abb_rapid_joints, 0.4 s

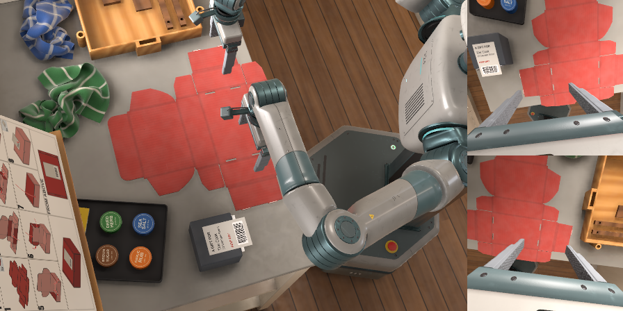R joints 101 19 -85 82 -80 99 -139, 651 -57 180, -1 1 -100, 40 -92 -1, 109. L joints 118 41 -104 112 -69 86 -90, 540 200 180, 0 0 -100, 40 -92 0, 123. Torso joints 582. Base. Camera 672 849 1616, -6 -39 -92, -99 -11 11
T_ROB_R: MoveAbsJ [101.1,18.5,-85.3,81.9,-80.3,99.2,-138.7], vmax, fine, tool0;
T_ROB_R: g_MoveTo 109.0;
T_ROB_L: MoveAbsJ [117.6,41.4,-104.5,111.6,-69.4,86.4,-89.7], vmax, fine, tool0;
T_ROB_L: g_MoveTo 123.0;
Set_torso [582.0];
Set_base [0.0,0.0,0.0];

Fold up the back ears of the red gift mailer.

T_ROB_R: MoveAbsJ [93.3,14.3,-88.1,71.6,-86.1,92.3,-145.8], vmax, fine, tool0;
T_ROB_R: g_MoveTo 105.0;
T_ROB_L: MoveAbsJ [108.3,42.5,-108.4,106.8,-78.6,78.5,-95.5], vmax, fine, tool0;
T_ROB_L: g_MoveTo 110.8;
Set_torso [583.0];
Set_base [0.1,0.0,0.0];
